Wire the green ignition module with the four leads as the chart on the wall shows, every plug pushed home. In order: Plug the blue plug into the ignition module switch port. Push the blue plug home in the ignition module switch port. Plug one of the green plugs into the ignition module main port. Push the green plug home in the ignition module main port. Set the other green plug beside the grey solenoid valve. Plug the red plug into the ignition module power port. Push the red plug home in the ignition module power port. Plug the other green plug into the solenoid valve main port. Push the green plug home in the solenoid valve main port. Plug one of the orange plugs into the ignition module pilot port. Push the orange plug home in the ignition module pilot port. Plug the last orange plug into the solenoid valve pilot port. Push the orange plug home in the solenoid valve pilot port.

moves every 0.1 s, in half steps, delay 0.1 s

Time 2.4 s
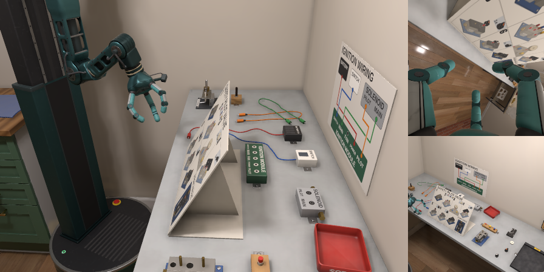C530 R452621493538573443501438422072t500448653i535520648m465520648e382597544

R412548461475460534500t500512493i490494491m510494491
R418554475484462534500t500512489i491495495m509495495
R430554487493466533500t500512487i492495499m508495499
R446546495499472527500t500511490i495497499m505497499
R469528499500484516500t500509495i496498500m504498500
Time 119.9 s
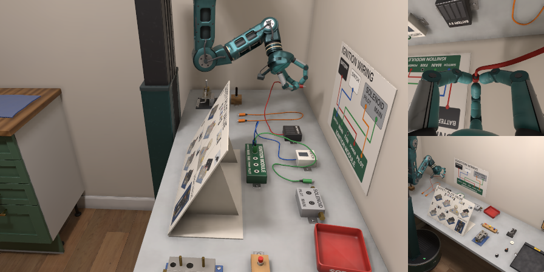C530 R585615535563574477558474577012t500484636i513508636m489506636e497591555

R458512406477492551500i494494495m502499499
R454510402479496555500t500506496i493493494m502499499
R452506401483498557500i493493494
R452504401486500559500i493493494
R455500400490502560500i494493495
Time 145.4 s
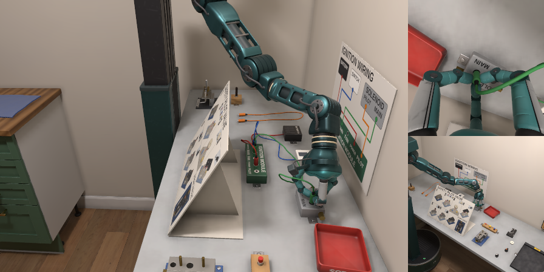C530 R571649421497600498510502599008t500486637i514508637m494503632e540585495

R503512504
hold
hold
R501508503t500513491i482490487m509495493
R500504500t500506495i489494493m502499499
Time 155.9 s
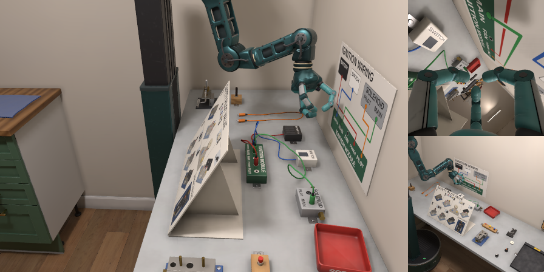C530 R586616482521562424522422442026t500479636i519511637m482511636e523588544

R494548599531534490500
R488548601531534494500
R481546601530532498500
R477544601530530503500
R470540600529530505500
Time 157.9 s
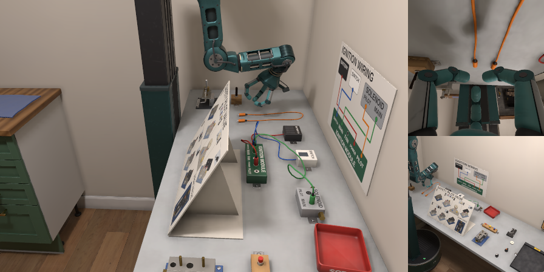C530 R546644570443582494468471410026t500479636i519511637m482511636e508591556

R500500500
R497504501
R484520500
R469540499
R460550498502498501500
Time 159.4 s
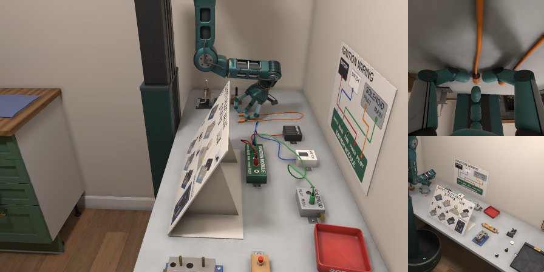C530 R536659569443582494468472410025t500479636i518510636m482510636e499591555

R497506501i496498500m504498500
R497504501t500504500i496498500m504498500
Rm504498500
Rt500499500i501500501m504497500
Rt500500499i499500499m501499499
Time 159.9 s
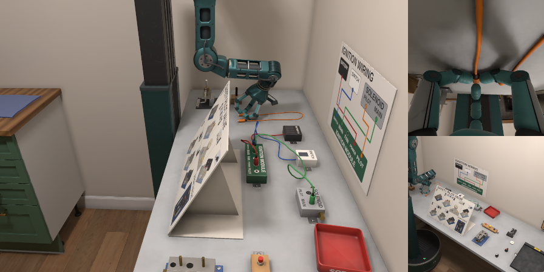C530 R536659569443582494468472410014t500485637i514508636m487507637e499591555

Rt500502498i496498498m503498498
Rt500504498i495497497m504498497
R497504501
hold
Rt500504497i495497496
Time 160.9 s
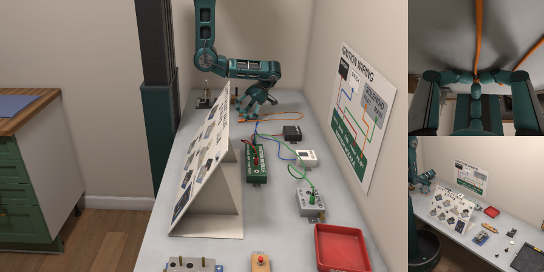C530 R536659569443582494468471410011t500485636i513508636m491505633e499591555

Ri493495495m500500501
R497500501
R497496501
R497488501
R500476500t500504497i495496496m498501502
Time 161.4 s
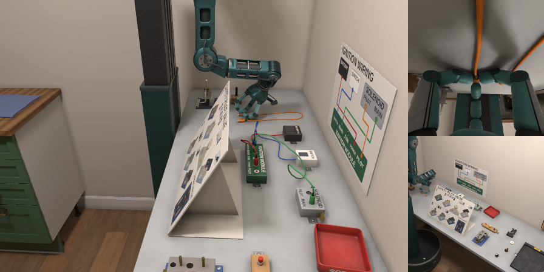C530 R535659569443582494468471410011t500485636i513508636m491505634e498591555

R500464500i495496496
R500452500i495496496
R500438500i495495496
R500428500i495495496
R500442500t500505497i494495495m501500500
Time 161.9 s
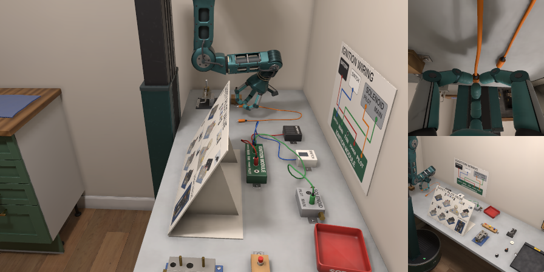C530 R535646569443582494468472410012t500485636i513508636m490506635e497591555

R500470500i494495495m501499500
Ri494495495
Rt500504497i495495496m500500501
Ri495495496
R506500489497496494500i495495496
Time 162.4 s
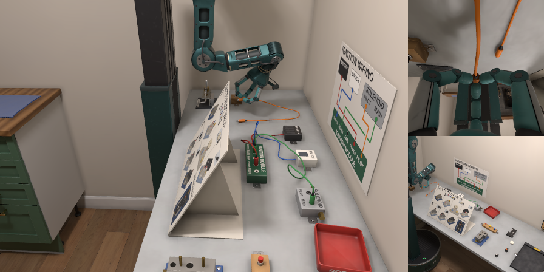C530 R535641569443582495468472410012t500485636i513508636m490506636e497591555

R516500470493488483500i495495495
R528498449488480473500i495495495
R537494432481472464500i495495495
R542486418475466461500t500505497i494495495
R546478411473464462500t500505496i494494494m501499499
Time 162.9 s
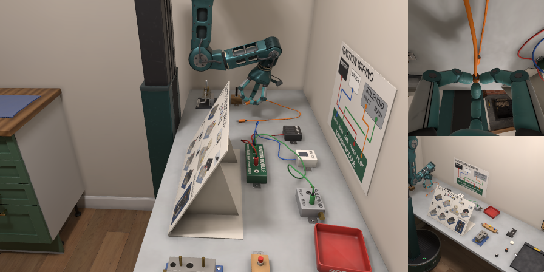C530 R542640557463590478476468408012t500485636i513508636m490506636e494591556

R545468409468462467500t500506496i493494494m502499499
R542462407466460470500i493494494
R539456407463460475500i493494494
R535452407460460481500i493494494
R530448407458460489500i493494494
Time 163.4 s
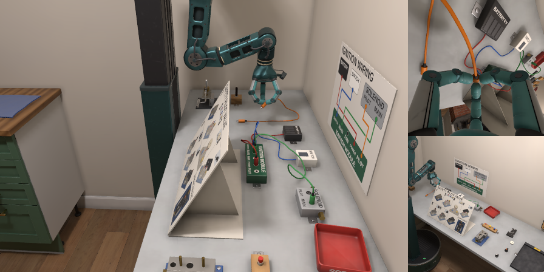C530 R554631533500585447496447415012t500485636i513508636m490506635e490590557

R527444405457460495500i493494494
R524444406458460502500i493494494m501500500
R519446408458460511500i493494494
R515452410458460518500i493494494
R510460414461460526500i493494494
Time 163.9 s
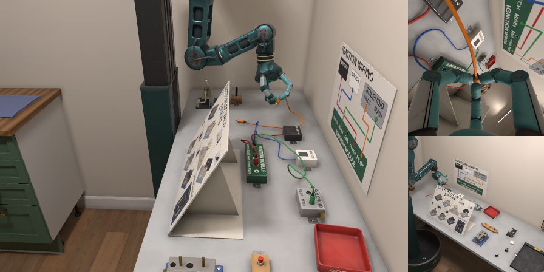C530 R561616508524562425523422442011t500485636i513508636m490506635e492590559

R508470418466462534500i493494494
R504480422471466541500i494494494
R502492426478468545500i494494494
R500502429485468549500i493494494
R499510436490470552500i493493494
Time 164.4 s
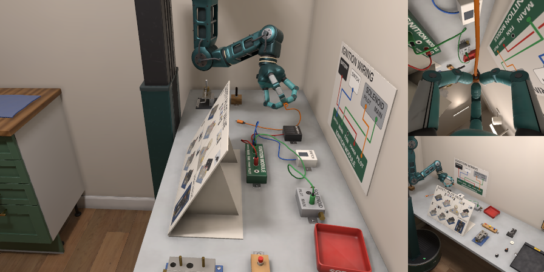C530 R562611489531552420559424473012t500485636i513508636m490506635e499591558

R497516439494470553500i494493494
R494522444501472553500i494493494
R492526448505472553500i494493494
R491528454510472553500i494493494
R488530459512472552500i494493494
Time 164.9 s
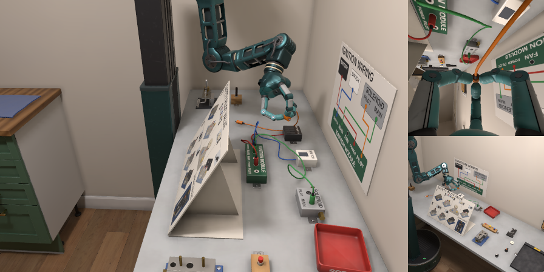C530 R560616473524565428593463498011t500485636i513508636m490506635e509591551

R488532464516472550500i494493494
R488532468519470549500i494493494
R487530474521470548500i494493494
R486526479522470546500i494493494
R485524482523470545500i494493494m500500501
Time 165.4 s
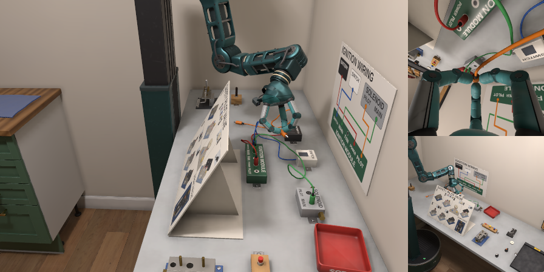C530 R556625465509583445598504521011t500485636i513508636m490506636e518589543

R484524484526470544500i494493494
R483524486526468544500i494493494
R483520489527468542500i494493494
R482518490527468542500i494493494
R482516490528468540500i494493494
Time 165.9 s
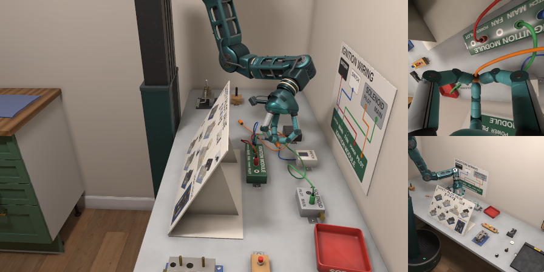C530 R552631462487593465580531551012t500485636i513508636m490506636e524586536

R482516490530468541500i494493494
R482512490530468541500i494493494
R482512490528466540500i494493494
R484514491529466539500t500505497i494494495m500501500
R486518492527468533500t500506497i492496496m505497496
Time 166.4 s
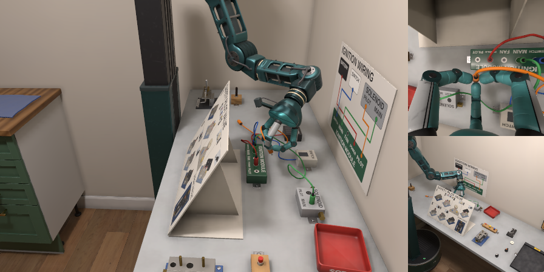C530 R546635460460590482547537580012t500485636i513508636m490506636e530583530

R486520492525472530500t500505497i493496496m504498496
R487522495519478524500t500504498i494497497m503498498
R488526498512486516500t500505498
R491524500508492507500
R496514500504496502500
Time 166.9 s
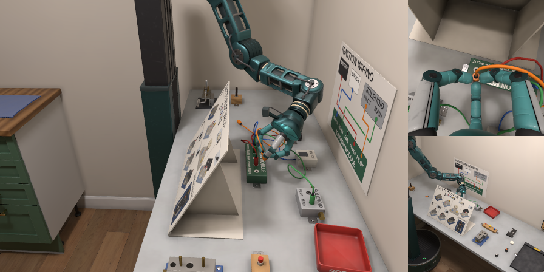C530 R542640458444582488523529593009t500485637i513508637m493504633e533580526

hold
hold
R489504499t500505497i493496496m501499500
R478510495
R470514493i493496495m502499499
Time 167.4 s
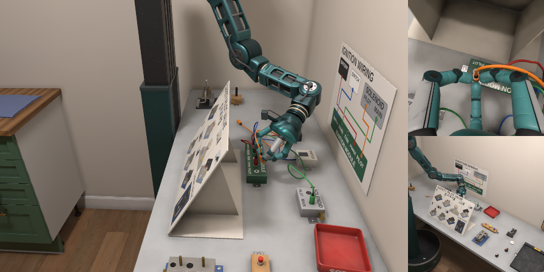C530 R541642458444582488522529593009t500485637i513508637m493504634e533580526

R472514494t500506496i492496495
R481518497
R494522499
R500520500
R503516499
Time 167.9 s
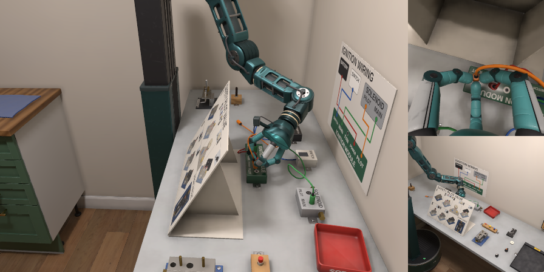C530 R536646457444582488522528593008t500485637i513508638m494504633e530581526

Ri491495494m502499499
R502504501499500497500t500507495
R504504502501498485500i490494493m503498499
R505502503505496473500
R507500504508496465500
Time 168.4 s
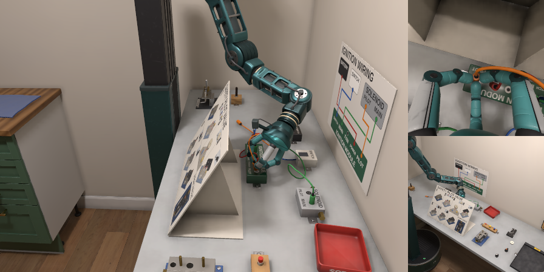C530 R536648457449585488522526594007t500485637i514508638m495503632e529582526

R508500502508496465500t500508495
R508500502508494465500
R508500502509494466500
R505502503510494465500
R504502502509496466500
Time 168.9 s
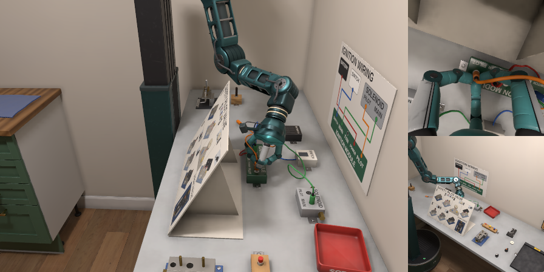C530 R539647458477597494524512596008t500485637i514508638m495503633e520586532

R504504502505498478500
R504508502
R504510502
R504510502
hold
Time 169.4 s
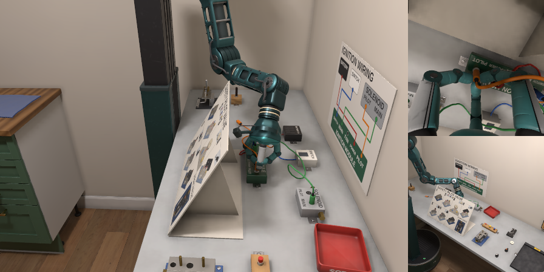C530 R539648458489599496524507597008t500486637i514508638m495503633e516587534

hold
R502508501
hold
Rt500509494i487492491m505497496
R502510501t500513491i482490486m509495492
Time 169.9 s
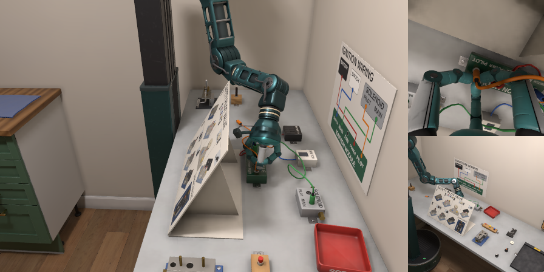C530 R539648458489599496524507597008t500486637i514508638m495503633e516587534

R502512501t500515490i480489484m511494490
R502512501
R504514502
hold
hold
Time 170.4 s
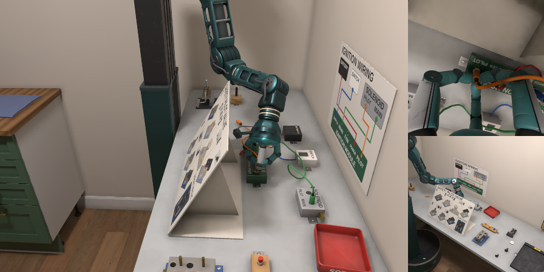C530 R539648458489599496524507597008t500486637i514508638m495503633e516587533

R502508501
R500504500t500511492i485491488m506496494
R500502500t500503497i493496495m497501500
R498502499t500498499i500500498m491505503
R496500498t500497500i501501499m490506504
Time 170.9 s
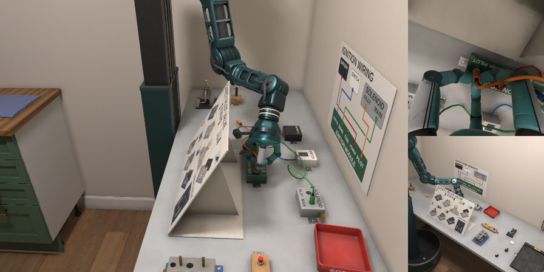C530 R539648458489599496524506597009t500485637i514508637m494504633e516587534

R492500498t500497500
R489500499t500497500
R491500500t500499500
R494500499i500500499
Rt500501500
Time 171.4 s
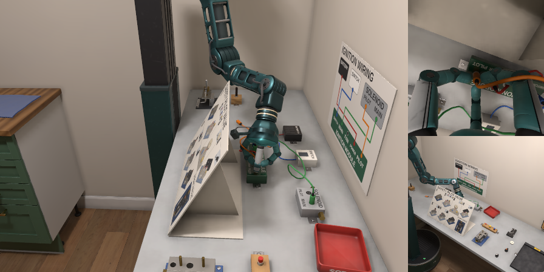C530 R537648457489599496524506597019t500482636i515509637m485509637e515587534

hold
hold
hold
R497500501t500503500i498499500m503499500
R497502501t500505500i496498500m504497500
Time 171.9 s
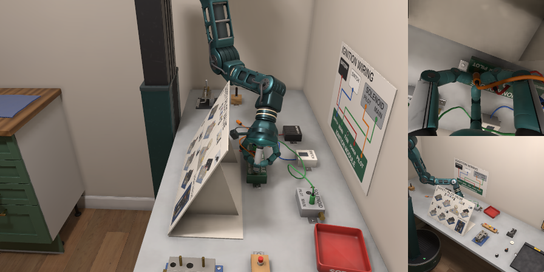C530 R537648457489599496524506597019t500483636i515509636m485509637e515587534

R497502501
Rt500504500i501500500m505497500
Rt500499500m505497500
R504502502t500503498i496497498m504498497
R504504500t500509494i487493492m511494490
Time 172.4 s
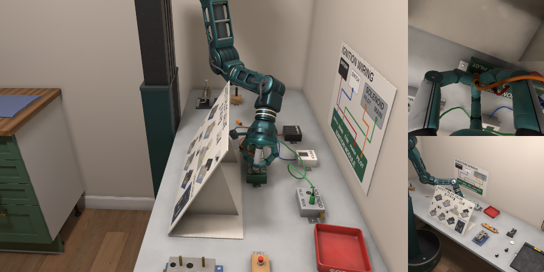C530 R537649457489599496524506597012t500486637i515508636m490506638e515588534

R503506499t500514490i481489485m517490484
R503508499t500512492i484491488m515491487
R500512500t500513491i482490487m517490485
R500518500t500515489i481489484m519489482
R500522500t500516488i479488482m520488480
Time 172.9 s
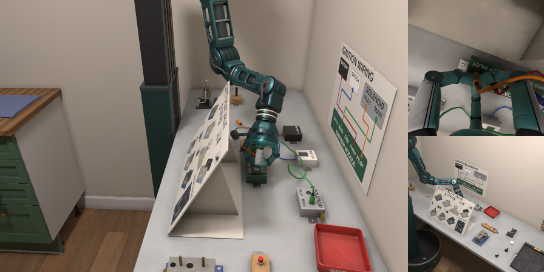C530 R537649457489599496524507597009t500488636i513507635m490506636e515587534

R500522500
hold
Rm520488481
hold
hold
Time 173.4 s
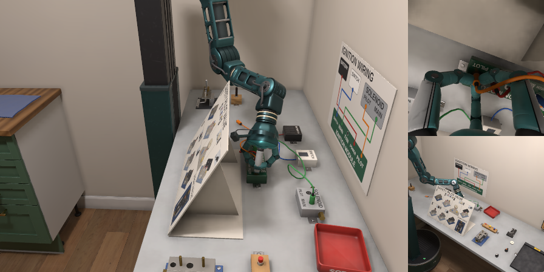C530 R537650457489599496524507597009t500488636i513507635m490506636e516587533

R500508500
R500504500
R500500500
R500498500
hold
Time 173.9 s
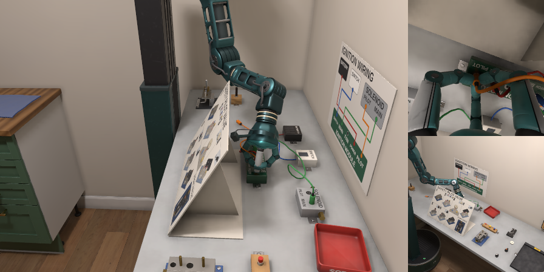C530 R537650457489599497524506597009t500488636i513507635m490506636e515587534

Rt500513490i482490486m517490485
Rt500512492i484491488m515491487
hold
Rt500511492
R500502500t500507494i489494492m510494491
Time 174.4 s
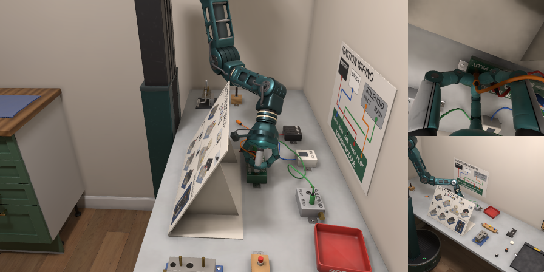C530 R537650457489599497524506597009t500488636i513507635m490506636e515587534

Rt500498499i498499498m500500497
Rt500492501i505503501m492504500
R501500498t500491502i506504502m491505501
R501492498t500493501i507504502m491505502
R500480500t500498500i505503501m496502501
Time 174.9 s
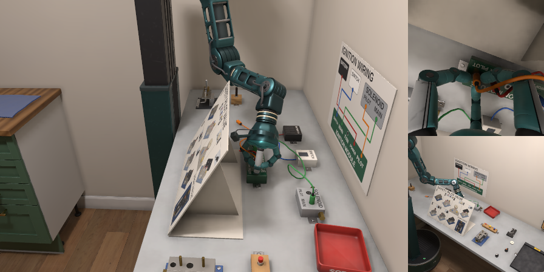C530 R537650457489599496524506597023t500480637i517510636m484509636e516587534

R499462502
R499444502i502501500
R499422502
R499416502
R500442500i499500500
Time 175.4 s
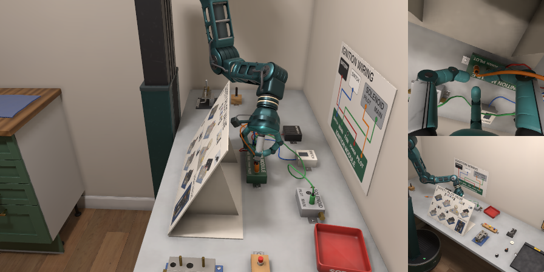C530 R537636457489599496524506597028t500479637i521512637m481511637e515587534

hold
Ri498499500
hold
hold
hold
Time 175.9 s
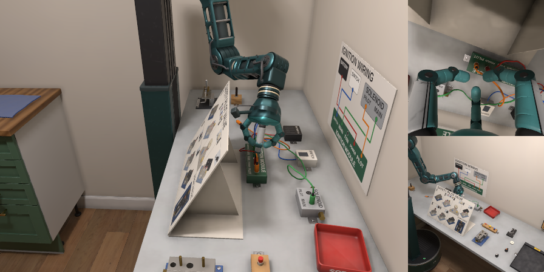C530 R537632457489599496524506597027t500479637i519511637m481511637e516587533

hold
hold
R524482522503492499500
R547462547505482496500
R559452567506478494500
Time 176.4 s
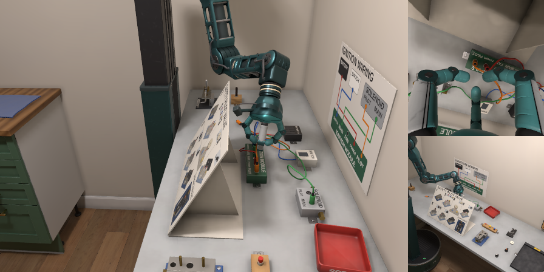C530 R541629460490599497520505598027t500479637i519511637m481511637e516587533

R558450577508478493500
R553452586510480490500
R549454590512484486500
R538460596515488485500
R530464599517492482500
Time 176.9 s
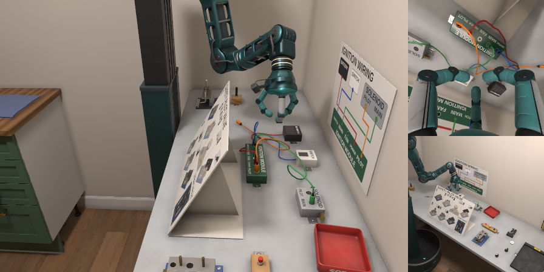C530 R555617481499600503503497600026t500479637i519511637m481511637e516589540

R518476605522500480500
R507488609527506480500
R492506607531514485500
R480524603533518490500
R470540597535520499500
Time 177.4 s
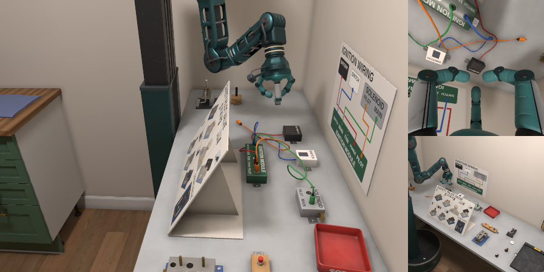C530 R557614508515596522505477597026t500479637i519511637m481511637e510591549

R462550591534520505500
R456558585533520511500
R453560581531518515500
R451562578527516517500
R448562574524514522500
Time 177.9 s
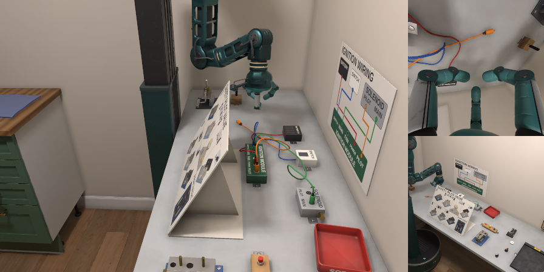C530 R547627532514588546524452584026t500479637i519511637m481511637e498591560

R445564570521512525500
R450562562517512527500
R460554544511508526500
R474542527504504523500
R487526511499500513500
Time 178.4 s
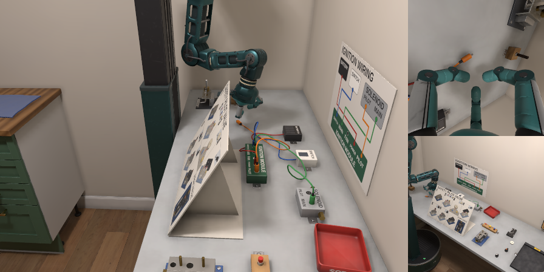C530 R534642547500582557543448574026t500479637i519511637m481511637e489589566

hold
R500500500
hold
hold
hold
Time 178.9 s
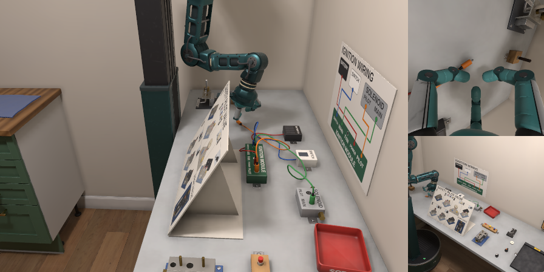C530 R533644548497582557545450574026t500479637i519511637m481511637e488589566

R496522507499502511500
R493544512497502521500
R495552513497502526500
R499546511496500523500
R498540508496500520500
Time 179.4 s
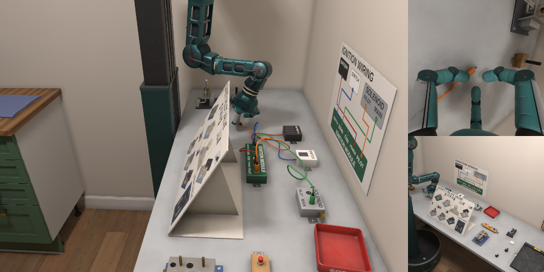C530 R532653551486582556552458574026t500479637i519511637m481511637e490590563

R498532508496500516500
R499522506497500510500
R497514505497500505500
R498510504
hold
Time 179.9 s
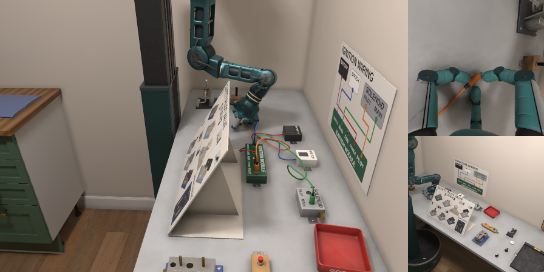C530 R531658552477582553556467576025t500480635i519511637m481511637e495591559

Rt500498502
Rt500497502
Rt500501502i497498500m503498500
Rt500504502i495497500m505497500
Rt500504501
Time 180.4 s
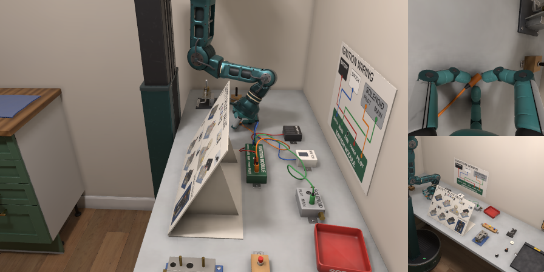C530 R531659552477582552556468576023t500481636i517510637m482510637e495591559

Rt500504501i495497500m505497500
Rt500503501i495497500m505497500
Rt500498500i495497499m500500499
Ri495497500
Rt500502498i498499498m504498497
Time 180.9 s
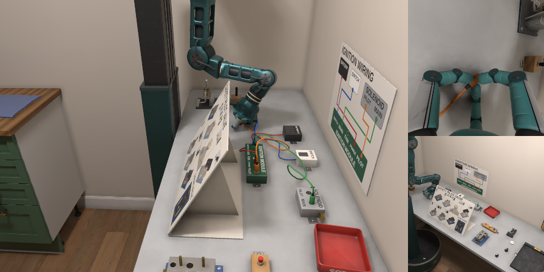C530 R531659552477582553556467576013t500485636i511506637m486508637e495591559

Rt500505499i497498498m507496497
Ri496498497
Rt500505498m507496496
Ri497498498m508495494
hold
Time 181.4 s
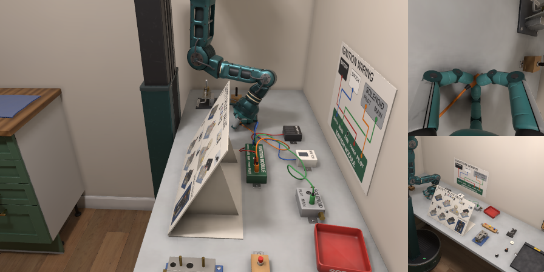C530 R531659552477582553556467576010t500485636i508505634m486508638e495591559

Rt500506496m510494493
hold
hold
Ri499500501
hold
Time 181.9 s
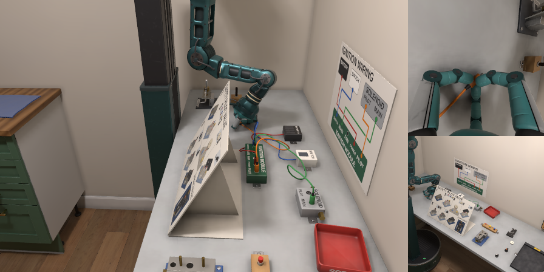C530 R531659552477582553556467576009t500486636i507504633m486508638e495591559

hold
R501498503502500496500i500500502m510494492
R501492503503500495500
R499482502506500489500t500505496i501501502m509494493
R498472499508500486500m508494494
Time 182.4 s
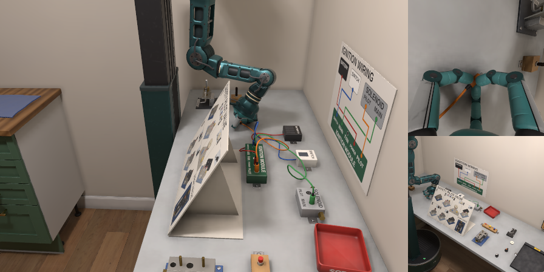C530 R531658552479582554556465575009t500486636i507504634m486508638e494591559

R500460496507500479500m508494493
R502450492505500475500i501501501m508494493
R502440488506502472500m508494493
R503438486506502472500
R503458490503502481500t500506496i499500501m509494493
